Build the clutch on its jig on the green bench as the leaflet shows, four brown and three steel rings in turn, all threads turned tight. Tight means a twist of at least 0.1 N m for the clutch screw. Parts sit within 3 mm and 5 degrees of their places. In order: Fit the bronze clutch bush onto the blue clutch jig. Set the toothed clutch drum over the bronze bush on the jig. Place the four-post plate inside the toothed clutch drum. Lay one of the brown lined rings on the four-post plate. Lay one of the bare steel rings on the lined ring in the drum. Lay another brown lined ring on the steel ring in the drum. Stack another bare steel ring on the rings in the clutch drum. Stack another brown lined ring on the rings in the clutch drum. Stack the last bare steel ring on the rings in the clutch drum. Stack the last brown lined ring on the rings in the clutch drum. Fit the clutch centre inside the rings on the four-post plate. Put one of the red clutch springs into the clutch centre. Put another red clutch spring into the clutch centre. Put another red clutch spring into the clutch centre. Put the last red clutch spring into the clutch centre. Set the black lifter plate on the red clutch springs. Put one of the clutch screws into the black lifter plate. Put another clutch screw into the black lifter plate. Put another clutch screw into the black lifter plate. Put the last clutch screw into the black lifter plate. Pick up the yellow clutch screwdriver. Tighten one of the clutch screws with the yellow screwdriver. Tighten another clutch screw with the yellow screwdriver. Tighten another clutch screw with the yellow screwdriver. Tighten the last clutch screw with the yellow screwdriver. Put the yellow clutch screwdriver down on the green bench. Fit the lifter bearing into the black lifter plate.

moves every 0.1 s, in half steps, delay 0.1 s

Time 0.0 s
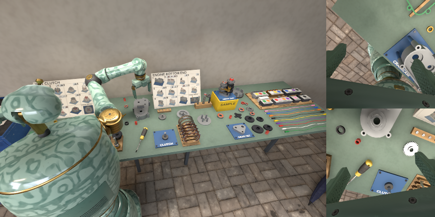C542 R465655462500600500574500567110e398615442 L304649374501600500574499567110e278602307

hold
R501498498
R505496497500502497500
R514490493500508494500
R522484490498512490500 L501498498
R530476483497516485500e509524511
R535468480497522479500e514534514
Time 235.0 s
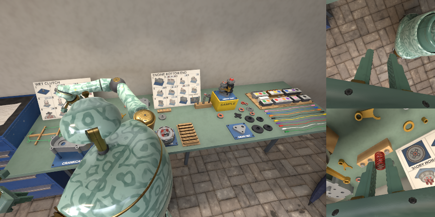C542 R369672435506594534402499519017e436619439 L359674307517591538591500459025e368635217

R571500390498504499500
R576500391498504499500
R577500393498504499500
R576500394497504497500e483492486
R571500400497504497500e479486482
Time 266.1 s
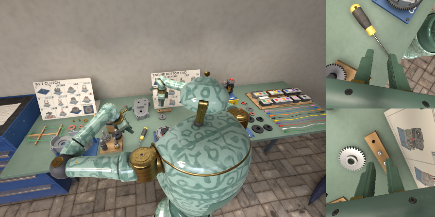C542 R498698481500600500509500600018e564642449 L455674398537591520547501412025e407635321

R501504498500500500500
hold
hold
R500514500
R500530500
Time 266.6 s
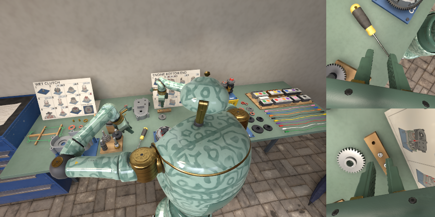C542 R498699481500600500509500600018e564643449 L455674398537591520547501412025e407635321

R501542498
R501544498
R501540498
R500528500
R500514500
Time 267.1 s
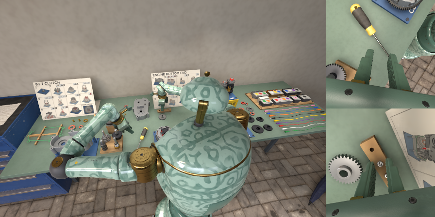C542 R498709481500600500509500600018e563649448 L455674398537591520547501412025e407635321

R500504500500500500481
hold
hold
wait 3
R500496500
R500476500
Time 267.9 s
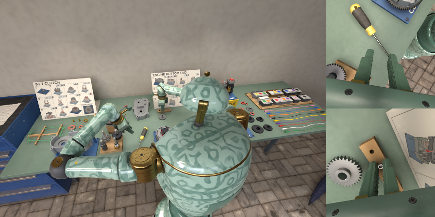C542 R498711480500600499509501600009e562650447 L455674398537591520547501412025e407635321

R501448498
R501412496
R499388492502496501500
R500382466500486500500
R500398435498476499500
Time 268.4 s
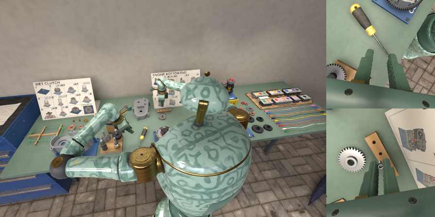C542 R498695480500600501508500600009e565641450 L455674398537591520547501412025e407635321

R503436403498462499500
R504470380497452500500
R504494368497448500500
R504500365497448497500
R502502364497446497500
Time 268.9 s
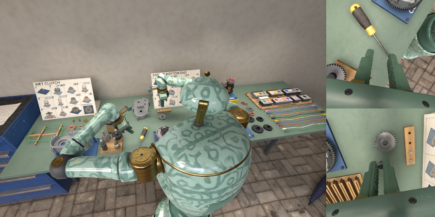C542 R499679456499600501474499597009e572634453 L455674398537591520547500412025e407635321

R502502364497446497500
R504504365497446500500
R504504365497446500500
R503510369498448499500
R503518385498454499500
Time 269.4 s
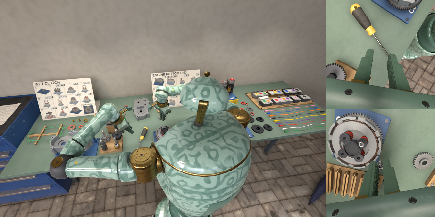C542 R501680421500600500433500574009e567635451 L455674398537591520547500412025e407635321

R501532428498470499500
R502540470
R501530493
R500512500
hold
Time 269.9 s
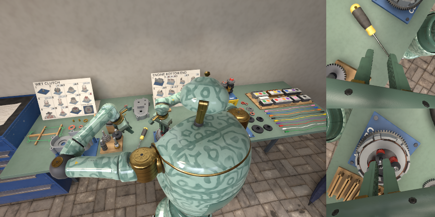C542 R501687405501600500418501557009e560639448 L455674398537591520547500412025e407635321

hold
R501500498
R501504498499502502500
R501508498500504503500
R500510500
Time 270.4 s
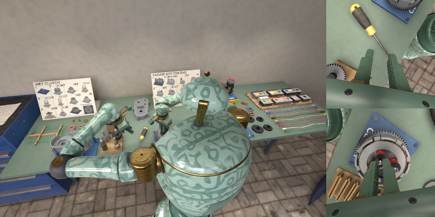C542 R501687405500600499418501558009e560640448 L455674398537591520547501412025e407635321

R500508500
R500508500
R500510500
R502510501
R502508501
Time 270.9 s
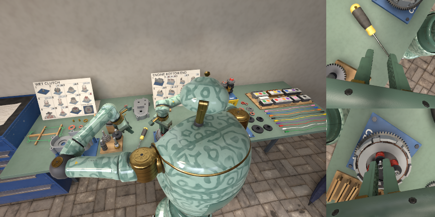C542 R501690405499600499419500559009e561642448 L455674398537591520547501412025e407635321

hold
R500502500
hold
hold
R500500500500500500510
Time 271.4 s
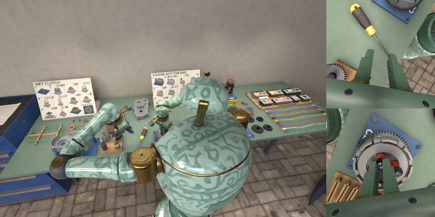C542 R501691405500600499419500559009e561642448 L455674398537591520547501412025e407635321

R500500500500500500509
hold
hold
R502494501
R500474503
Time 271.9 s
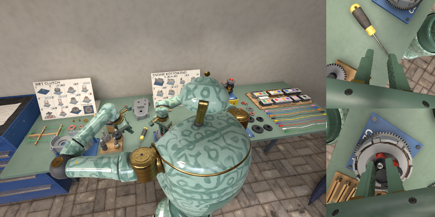C542 R501691405500600499419500559018e561642448 L455674398537591520547501412025e407635321

R503456513500506500500
R505460554500528500500
R507478600500550500500
R509492626500562500500
R510496634502564501500
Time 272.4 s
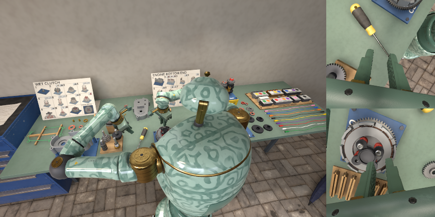C542 R502684420500600499436501577018e566638451 L455674398537591520547501412025e407635321

R510498634502566501500
R510498634502566501500
R509498633502566501500
R510498634503566500500
R509500636503566500500
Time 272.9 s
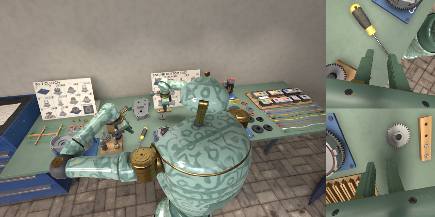C542 R504684455500600499489501599018e576637453 L455674398537591520547501412025e407635321

R508506630503564500500
R506536602502550501500
R505566572503536500500
R503574537503518500500
R500560513
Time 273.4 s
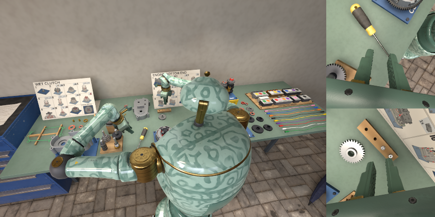C542 R505693481500600499534501594018e572640452 L455674398537591520547501412025e407635321

R498534499
hold
R500500500
hold
hold
R500514497
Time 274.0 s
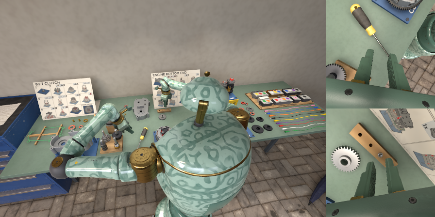C542 R505699482500600500534500594018e572644451 L455674398537591520547501412025e407635321

R501530498
R500542500
R500544500
R500538500
R501528498
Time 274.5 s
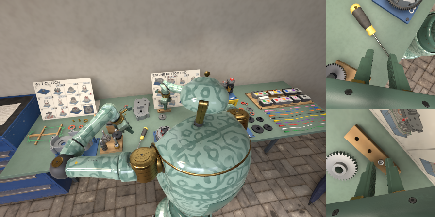C542 R505708482500600500534500594018e571649450 L455674398537591520547501412025e407635321

R501514498
R501504498500500500482
hold
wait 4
R500496500
R500478500
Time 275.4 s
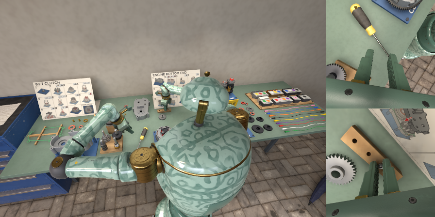C542 R505710482500600500534500594009e571651450 L455674398537591520547501412025e407635321

R500452500
R500418497
R501392493500498500500
R501388474500488500500
R502402452500474500500e519454511
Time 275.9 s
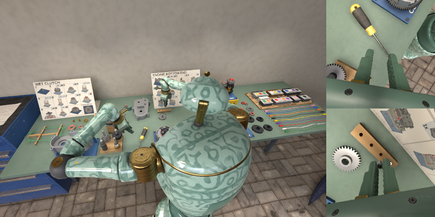C542 R505695481500600500534500594009e572642452 L455674398537591520547501412025e407635321

R504432420498456499500
R504462396498440499500
R504486380498432499500
R505496376497430500500
R505502376496430499500
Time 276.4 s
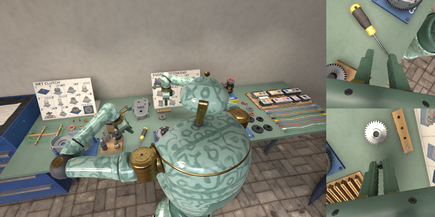C542 R506680461500600501493499600009e579635454 L455674398537591520547501412025e407635321

R504502378498430499500
R504502378498432499500
R504502378498432499500
R504510383498434499500
R504520396497442500500
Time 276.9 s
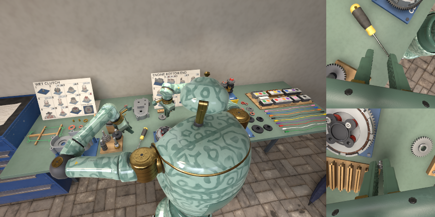C542 R508680430499600501437499578009e576635454 L455674398537591520547500412025e407635321

R503534434497464500500
R501540474497484500500
R501530496
R500512500500500500500
hold
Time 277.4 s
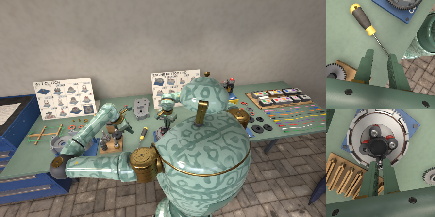C542 R509687415499600499418500557009e572639452 L455674398537591520547500412025e407635321

hold
hold
R500500500500502500500
R500504500500504500500
R501508498500504500500
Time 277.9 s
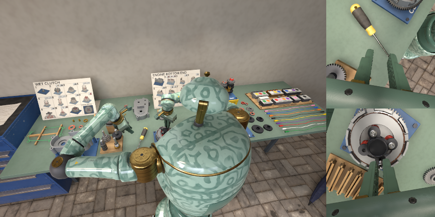C542 R509687415500600499419500558009e572639452 L455674398537591520547501412025e407635321

R501508498
R501508498
R500510500
R500510500
R502508501
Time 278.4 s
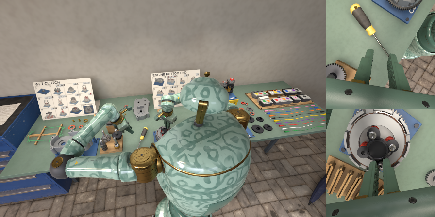C542 R509690415500600499419500559009e572641452 L455674398537591520547501412025e407635321

hold
hold
hold
R501500498500500500510
R501500498500500500509
hold
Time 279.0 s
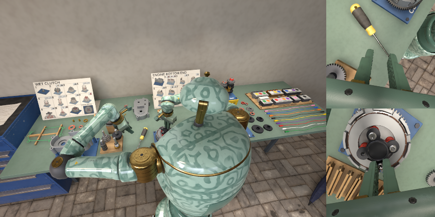C542 R509691415499600499420500559019e572642452 L455674398537591520547501412025e407635321

hold
R500486500
R500466503500502500500
R501458527500516500500
R506466568500538500500
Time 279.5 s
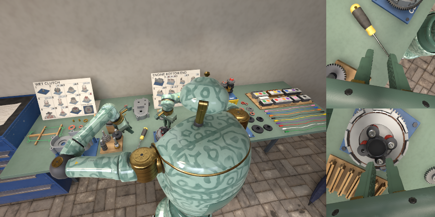C542 R509687416500600499420500560018e572640452 L455674398537591520547501412025e407635321

R507482603500556500500
R509492620500566500500
R509498623502568501500
R509500623503568500500
R509498623503568500500
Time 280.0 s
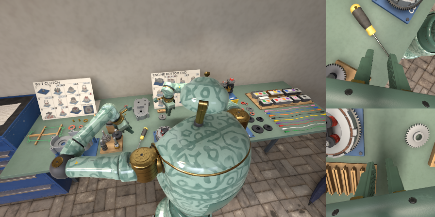C542 R510684444499600499461501592018e581637454 L455674398537591520547501412025e407635321

R509498626502568501500
R508500624502568501500
R509502623503568500500
R507522603503558500500
R506556570503538500500
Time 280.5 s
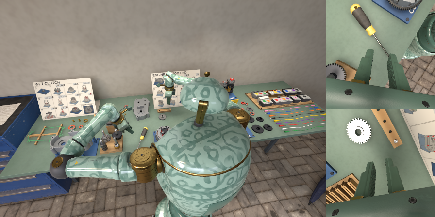C542 R512684476500600499521501598018e582637454 L455674398537591520547501412025e407635321

R503574537503520500500
R500566516503508500500
R499544502
hold
hold
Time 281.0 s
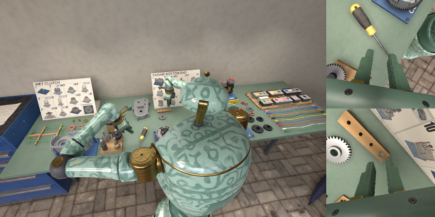C542 R512699483500600500535500594018e579644453 L455674398537591520547501412025e407635321

hold
R500516500 L506514508496484507525
R500532500 L511528517491468514500
R500544500 L516538524487454518500
R502544501 L517542527483448520500
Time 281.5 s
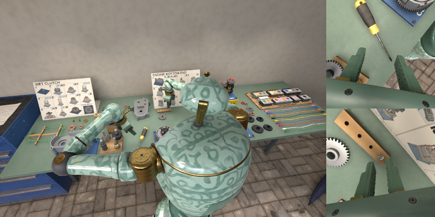C542 R512703483500600500534500594018e579647453 L457678400528594521559500419050e407636324

R501540498 L519544524482446519500
R500528500 L519544524480446517500
R500516500 L522546524477446515500
R500504500500500500482 L522542524477446512500
L520538520479452509500
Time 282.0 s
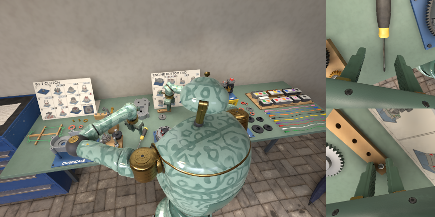C542 R512710483500600500534500594018e578651451 L462690406505599510590500456050e410635344

L514528514484462507500
L510516506
R502498501 L503504503497494500500
R500478500 L500500500500498500500
R500448500
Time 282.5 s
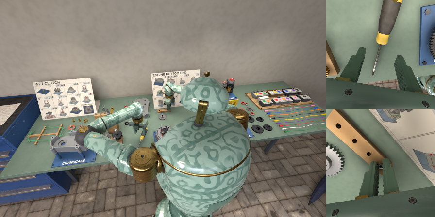C542 R512710483500600500535500594009e578651451 L464695409500600500597500477050e415634356

R500410497
R501386490500496500500
R498384465500484500500
R497400435497470500500e518452507
R496436402497454500500
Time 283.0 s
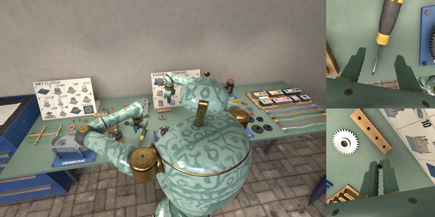C542 R512686479500600501527499596009e580639454 L464695409500600500597500477050e415634356

R495468378498440499500
R494492367498434499500
R494500364498434499500
R495502363497434500500
R495502363496432499500
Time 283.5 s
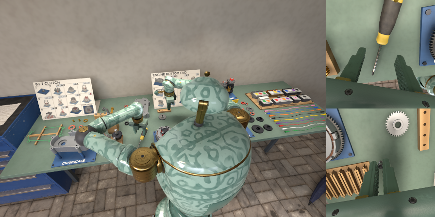C542 R511680447499600501474499597009e583635455 L464695409500600500597500477050e415634356

R495502363497432497500
R494504361498432499500
R494508367497436500500
R494516383497442500500
R497532426498464499500
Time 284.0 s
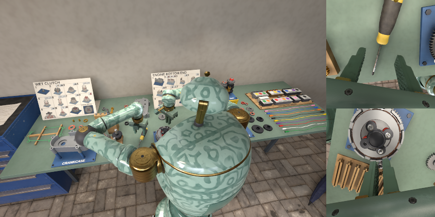C542 R510680413500600500425500566009e573636453 L464695409500600500597500477050e415634356

R500542469498484499500
R501532493
hold
hold
hold
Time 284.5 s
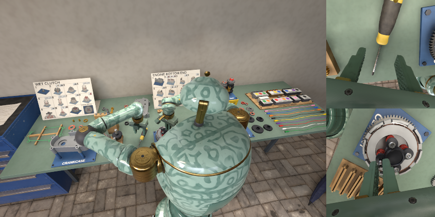C542 R510687407500600499418501557009e568640451 L464695409500600500597500477050e415634356

R500500500500502500500
R500504500500504503500
R498508499500504503500
R498510499
R501510498
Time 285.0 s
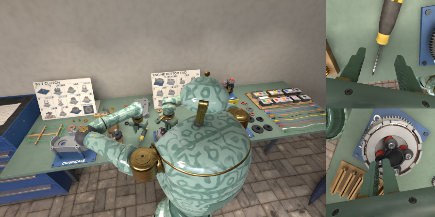C542 R510688407499600499419500559009e569641451 L464695409500600500597500477050e415634356

R501510498
R501510498
R500508500
R500506500
hold
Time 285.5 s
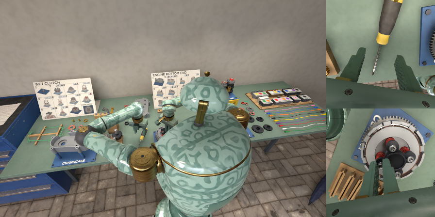C542 R510691407499600499419500559009e569643451 L464695409500600500597500477050e415634356

hold
R500500500500500500510 L505498512
R502496501500500500509 L510496522
R509478505 L510496519
R519458511 L505498507
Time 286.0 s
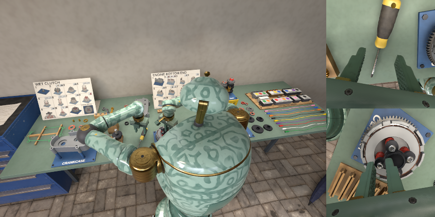C542 R510690407499600499419500559018e569643451 L465695412500600500597500477050e416634358

R543440526
R563432540
R559442539
R542460528
R521480512
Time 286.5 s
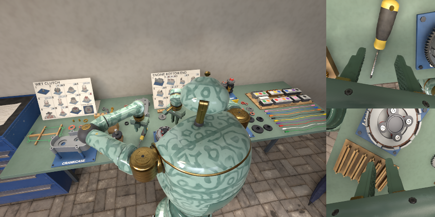C542 R522676415498600499419499559018e581634454 L466695412500600500597500477050e417634359

R507492504
hold
hold
L500522500500502500500
L500544500
L500556500500502500500
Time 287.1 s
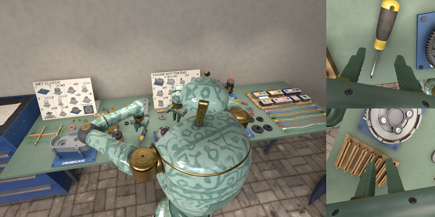C542 R523675416499600499419500559018e585632455 L466696412500600500597500477050e417635359

L500552500500502500500
L500548500
L501542498
L500538497
L498532499
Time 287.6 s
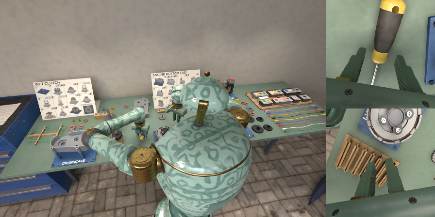C542 R523675416499600499419500559018e585632455 L466710412500600500597500475050e418643359

L500518500
hold
hold
L500500500500500500460
L500500500500500500460
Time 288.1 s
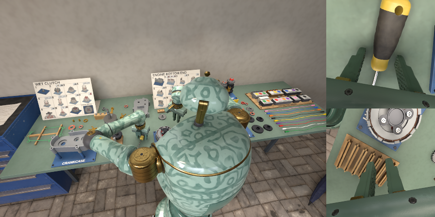C542 R523675416499600499419500559018e585632455 L466714412500600500597500475050e418646359

L501498498500500500468
L501498498
hold
R501498498
L500496500
L500478500
L498456499
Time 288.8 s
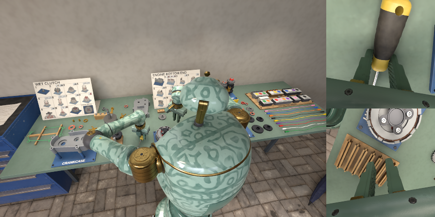C542 R523675416499600499419500559018e585632455 L466714412500600500597500475026e418646359

L494428495
L488406490
L477396484500498500500
L471404478
L474426481
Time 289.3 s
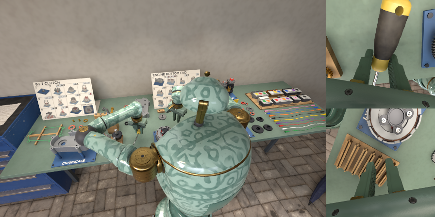C542 R523675416499600499419500559018e585632455 L462693410500600501597500476026e415634356

L485450487
L492474494
hold
hold
L500500500500498500500
hold
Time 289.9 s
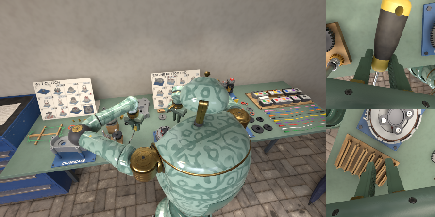C542 R523675416499600499419500559018e585632455 L459684408500600500597500476026e413627351

hold
hold
B496496505
B489488514
L503496497 B482480525
